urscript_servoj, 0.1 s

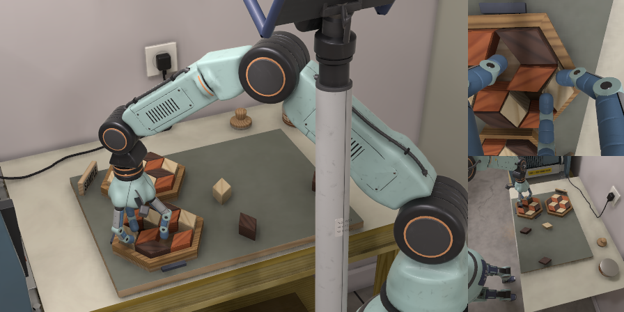R joints -52 42 81 -7 55 -9, 348 457 75, -2 -3 -100, 42 91 -4, 49, tips 0 -56 147, 18 11 145, -18 11 145. Torso joints 289. Base. Camera -928 630 1111, 80 -24 -55, -30 -96 -1
servoj([-0.9046, 0.7393, 1.4065, -0.1235, 0.9600, -0.1650])
rq_move(167)
set_thumb([0.000, -0.056, 0.147])
set_index([0.018, 0.011, 0.145])
set_middle([-0.018, 0.011, 0.145])
set_torso([0.289])
set_base([0.000, 0.000, 0.0000])

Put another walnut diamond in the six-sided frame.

servoj([-0.8988, 0.7237, 1.4342, -0.1212, 0.9194, -0.1709])
rq_move(160)
set_index([0.021, 0.012, 0.146])
set_middle([-0.020, 0.012, 0.146])
set_base([0.000, 0.000, -0.0001])
